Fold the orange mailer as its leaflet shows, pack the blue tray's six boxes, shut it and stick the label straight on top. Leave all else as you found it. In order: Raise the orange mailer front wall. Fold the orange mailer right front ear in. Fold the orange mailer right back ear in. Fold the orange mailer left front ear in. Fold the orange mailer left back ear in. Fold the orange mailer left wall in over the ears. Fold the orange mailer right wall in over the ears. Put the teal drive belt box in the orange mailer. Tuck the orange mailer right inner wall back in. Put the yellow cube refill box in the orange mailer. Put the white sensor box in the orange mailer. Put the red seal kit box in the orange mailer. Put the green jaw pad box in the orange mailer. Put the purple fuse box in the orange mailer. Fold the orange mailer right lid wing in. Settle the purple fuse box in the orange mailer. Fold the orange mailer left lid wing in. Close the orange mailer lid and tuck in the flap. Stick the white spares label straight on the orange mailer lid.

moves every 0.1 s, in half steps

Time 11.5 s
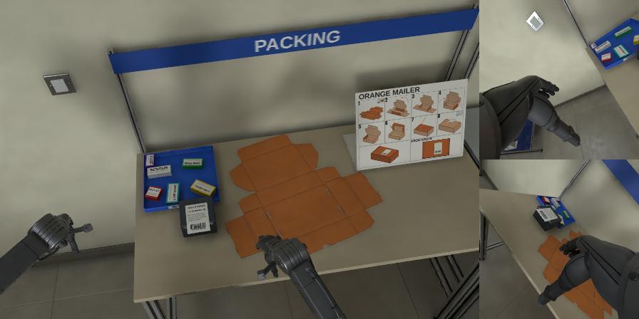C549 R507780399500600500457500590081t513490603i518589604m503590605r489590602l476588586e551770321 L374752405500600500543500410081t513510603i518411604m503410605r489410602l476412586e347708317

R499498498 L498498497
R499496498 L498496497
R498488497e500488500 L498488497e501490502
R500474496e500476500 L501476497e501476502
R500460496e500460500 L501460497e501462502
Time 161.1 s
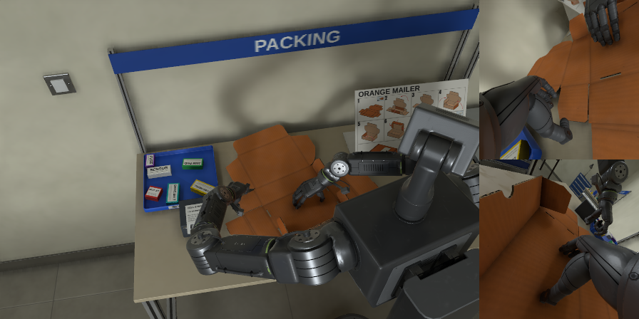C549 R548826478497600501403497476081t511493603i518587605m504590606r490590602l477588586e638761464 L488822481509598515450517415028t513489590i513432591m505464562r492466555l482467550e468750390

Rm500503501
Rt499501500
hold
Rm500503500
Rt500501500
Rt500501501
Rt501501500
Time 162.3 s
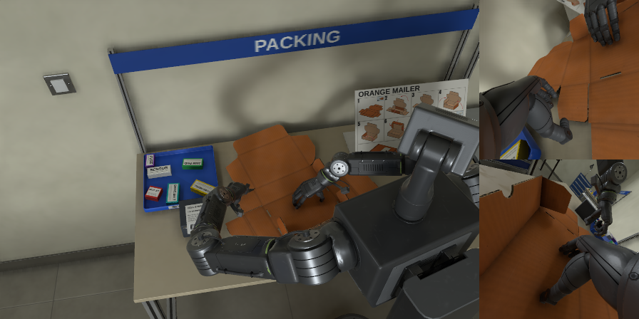C549 R548826478497600501403498476081t512492603i518587605m504589605r490590602l477588586e638761464 L488823481510598517450520416028t513489590i513432591m505464562r492466555l482467550e469750390

Rm500504500 L497536499519496489500
Rt502501500 L499530503
Rt503501500 L503518505
L510510506
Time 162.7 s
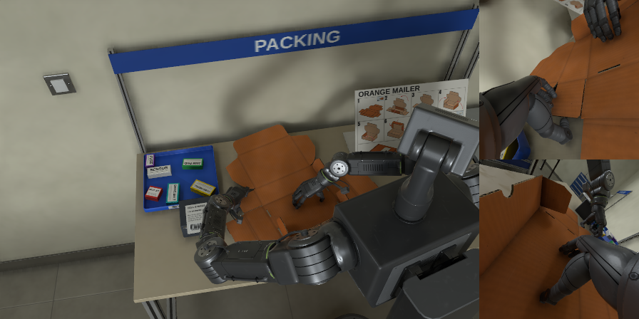C549 R548826478498600501403498476081t512493603i518587605m504590605r490590602l477588586e638761464 L488828482514596524453528416028t512489590i513432591m505464562r492466555l482467550e473758388

Rm499504501 L510502506
L509502504t501500500
hold
Rt504501500 L505500501t502500500
Rt504501501 L505494501503500498500
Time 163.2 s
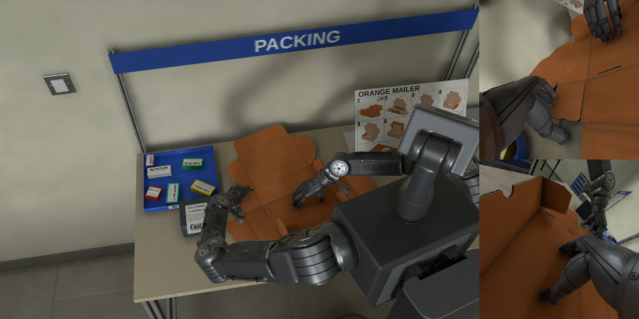C549 R548826478497600501403498476081t512492603i518587605m503589605r490590602l477588586e638761464 L489828482514596524453528416029t511489590i513432591m505464562r492466555l482467550e473758388

L506488499507500496500t503500500
Rt504501501m499505501 L505480497512500493500
L507474496516500491500
Rt504501500 L509470495521500488500t503499500
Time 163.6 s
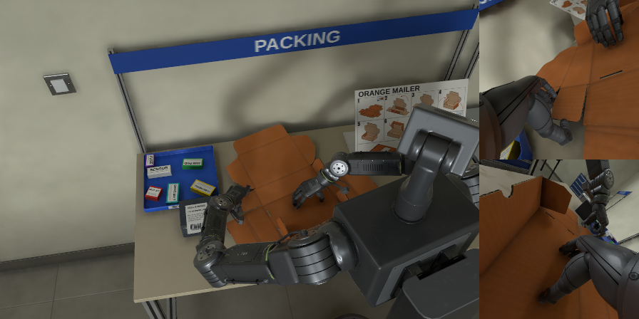C549 R548826478497600501403498476081t513492603i518587605m503589605r490590602l477588586e638761464 L489825482517594530454534418029t512490591i513432591m505464562r492466555l482467550e473759385

L510468497526500485500
Rm499506500 L512466497528500484500t504498500
L515466498528500484500
L521466500526500485500
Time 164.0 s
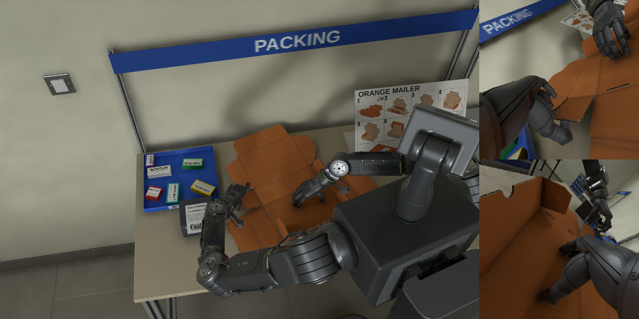C549 R548826478497600501403497476081t513492603i518587605m503589605r490590602l477588586e638761464 L490818481525587544457550425029t512490591i513433591m505464562r492466555l482467550e475764379

Rm500506500 L524466502526500485500t503498499e521526481
L531468505526500485500
Rm500507500 L533470509526500485500
L533472509519500489500
